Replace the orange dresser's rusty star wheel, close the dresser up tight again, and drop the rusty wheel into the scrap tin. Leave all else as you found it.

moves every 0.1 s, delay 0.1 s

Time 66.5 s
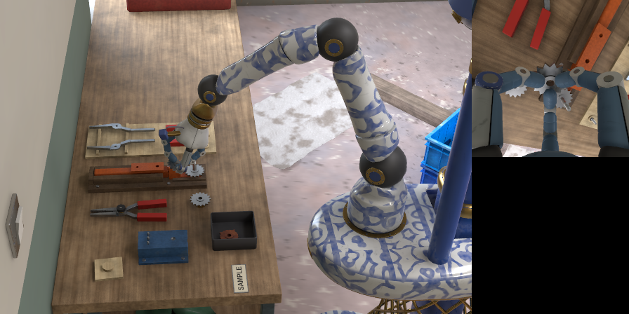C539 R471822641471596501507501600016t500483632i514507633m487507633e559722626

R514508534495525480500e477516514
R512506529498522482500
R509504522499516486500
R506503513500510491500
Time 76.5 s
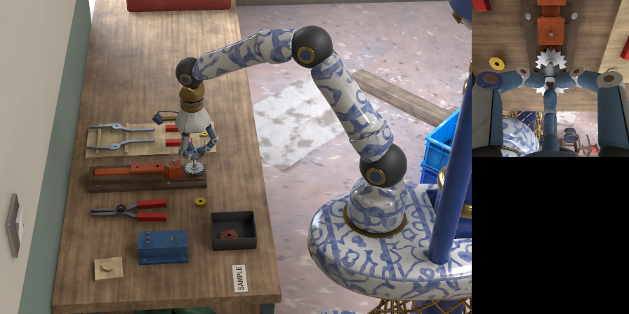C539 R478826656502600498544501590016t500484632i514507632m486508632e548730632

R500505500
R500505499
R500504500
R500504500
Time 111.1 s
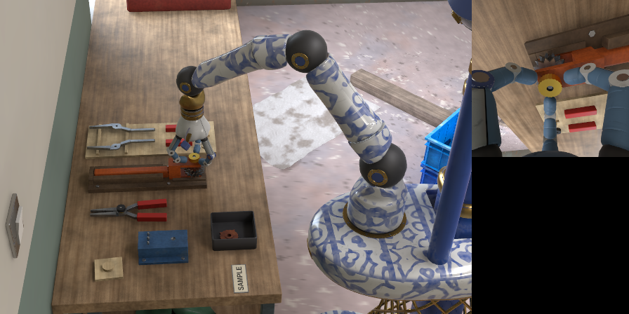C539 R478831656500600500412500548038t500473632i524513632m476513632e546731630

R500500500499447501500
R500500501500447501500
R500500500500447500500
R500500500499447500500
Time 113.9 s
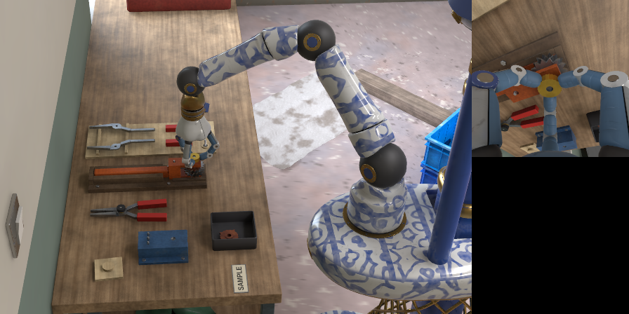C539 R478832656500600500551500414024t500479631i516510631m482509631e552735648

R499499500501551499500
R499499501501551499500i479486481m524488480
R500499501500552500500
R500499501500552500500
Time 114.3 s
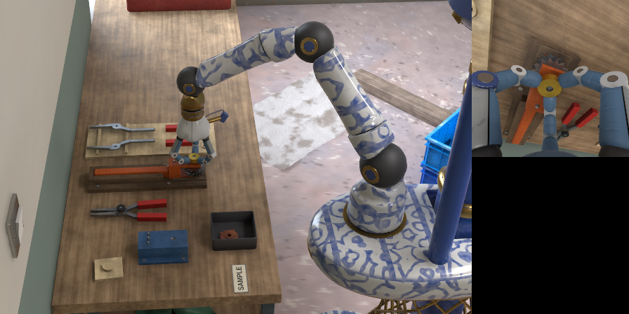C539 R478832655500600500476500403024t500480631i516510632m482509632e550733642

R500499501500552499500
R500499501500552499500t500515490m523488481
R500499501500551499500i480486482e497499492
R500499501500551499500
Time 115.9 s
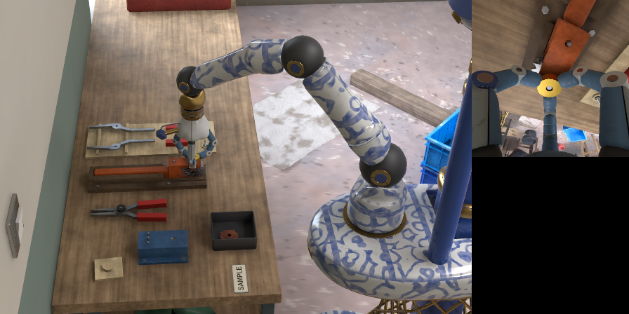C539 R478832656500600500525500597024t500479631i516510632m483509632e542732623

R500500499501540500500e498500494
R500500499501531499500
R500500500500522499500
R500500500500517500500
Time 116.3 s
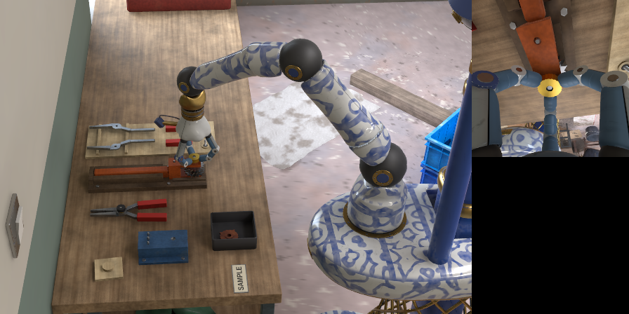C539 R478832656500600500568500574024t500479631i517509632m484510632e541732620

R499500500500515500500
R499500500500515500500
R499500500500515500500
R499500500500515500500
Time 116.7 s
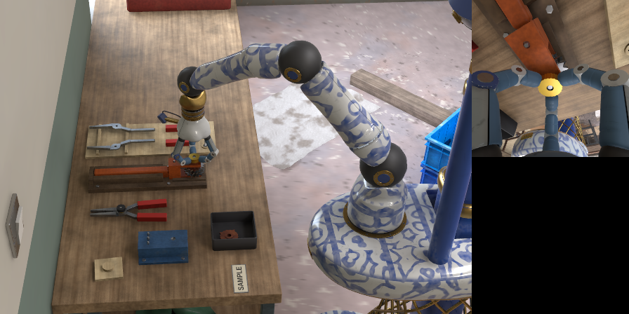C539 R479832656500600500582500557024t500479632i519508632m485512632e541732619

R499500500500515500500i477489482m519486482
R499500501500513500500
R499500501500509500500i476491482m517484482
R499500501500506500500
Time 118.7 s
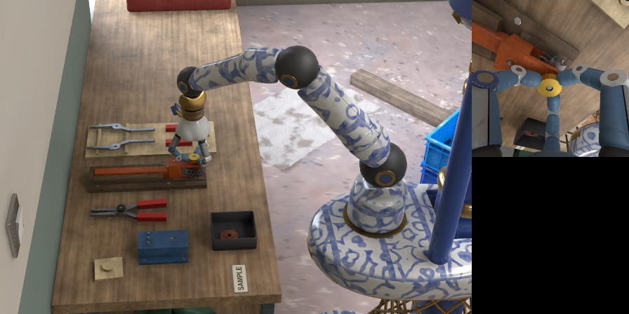C539 R478832655500600500600500508024t500479632i518507631m486513632e539733615

R500500500500499500500
hold
Ri476499484m514476481
hold
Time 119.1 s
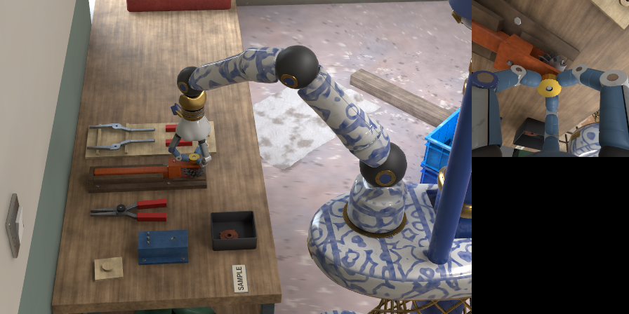C539 R478832656500600500600500510024t500479632i517508631m483510632e539733615

hold
Rt500507496i488497494m510489492
Rt500499500i499500500m501500500
Ri501500500m500501500
Rt500498500i501501500m499501500
Rt500498500i501502500m498501500
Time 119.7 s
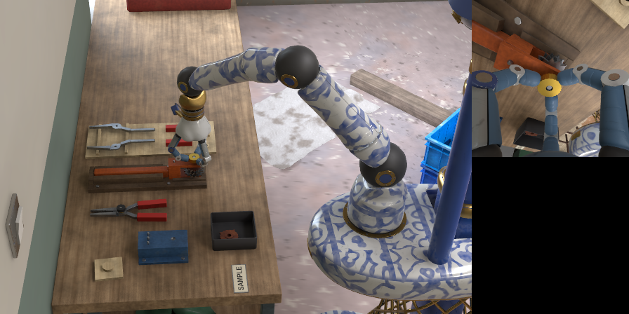C539 R478832655500600500600500509028t500477632i519508632m483512632e539733615

Rt500497500i501502500m498501500
Rt500492500i508506500m491504500
Ri508506500
Ri506505500
Rm497501500
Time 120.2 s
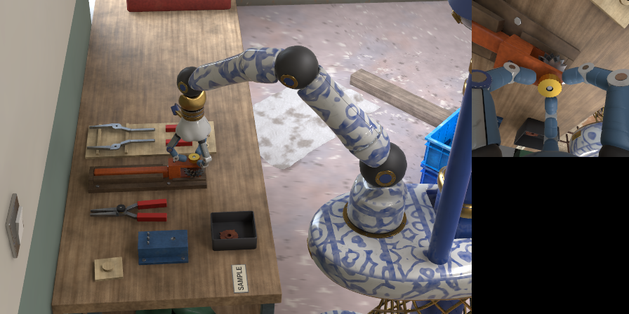C539 R478832655500600500600500509043t500470632i526514632m475515632e539733615

R500495500t500500501
R500488500
R501478500501498501500
R503468499501495503500
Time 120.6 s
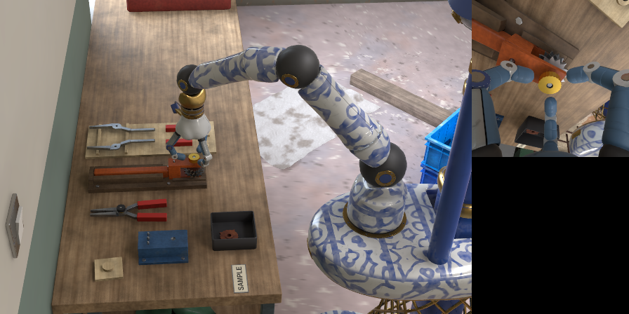C539 R479828655500600500600500509046t500469633i527515632m473516632e541731615

R508464497503488507500t500496505i505504507m494503507
R515466494507477513500t500490511i509506513m490505513
R520471492512469516500t500489512i509506512m491505512
R522476492515466517500
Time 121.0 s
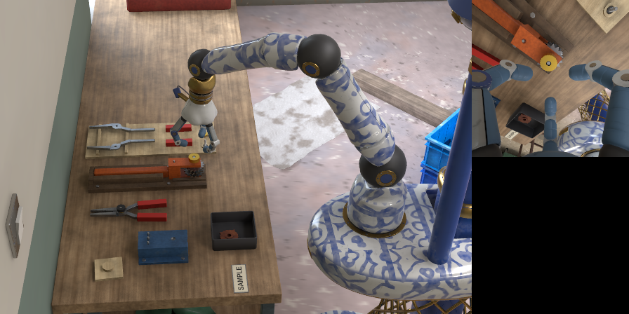C539 R483814654485599507593512535062t500462641i534520642m466520642e561719612

R521480492517466516500i502501502
R521482492520468515500t500499500
R522482493523469514500
R522482493525470513500
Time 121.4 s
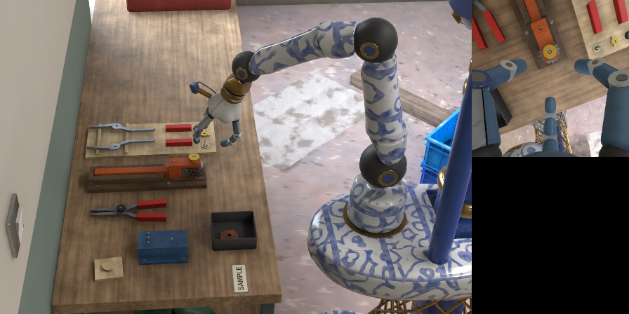C539 R491804650456587519560513579070t500457646i537522645m463521646e590713613

R520483493525474511500
R517485493524478510500
R513488494520483507500
R509492496514489504500
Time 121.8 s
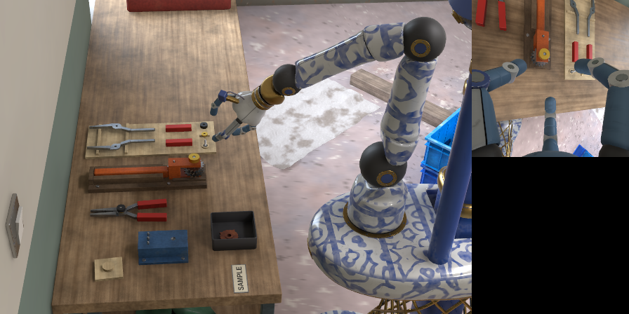C539 R499797647434569528526486596070t500457645i537522645m463521646e610714609

R505496499508494503500
R501499500503497501500
R500500500
R500500500500500500500
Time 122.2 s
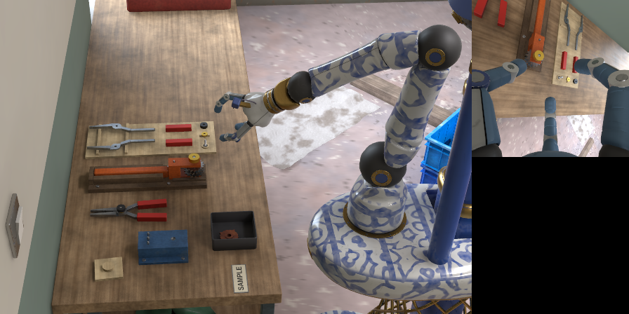C539 R500795646429564529518476596070t500457645i537522645m463521646e612715606

hold
hold
hold
hold
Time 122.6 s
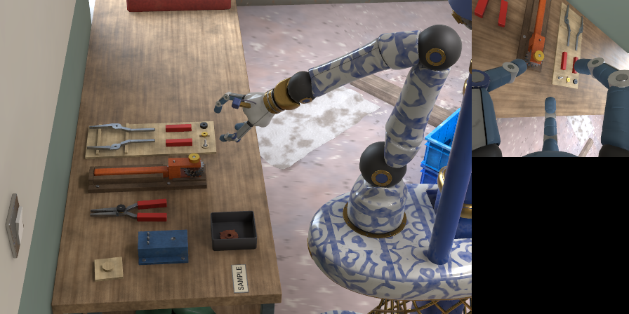C539 R501795646429564529518476595070t500457645i537522645m463521646e612715606

hold
hold
hold
hold
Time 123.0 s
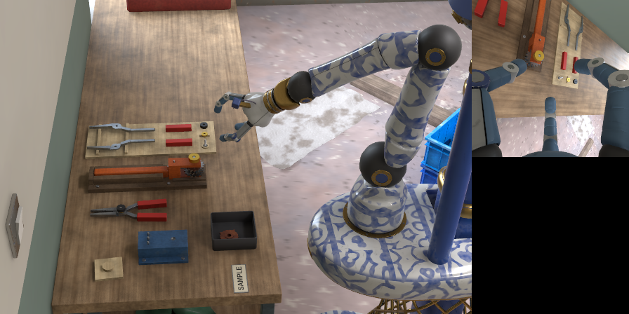C539 R500795646429564529518476595070t500457645i537522645m463521646e612715606

hold
hold
hold
hold
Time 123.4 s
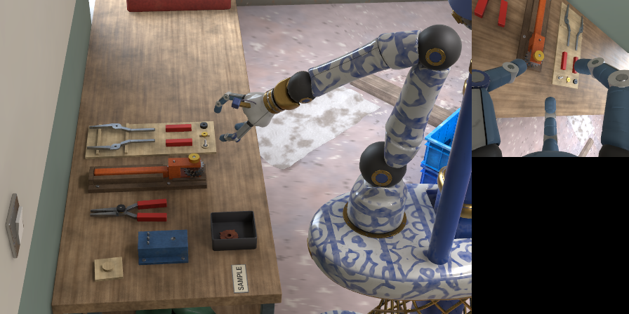C539 R500795646429564529518476595070t500457645i537522645m463521646e612715606

done
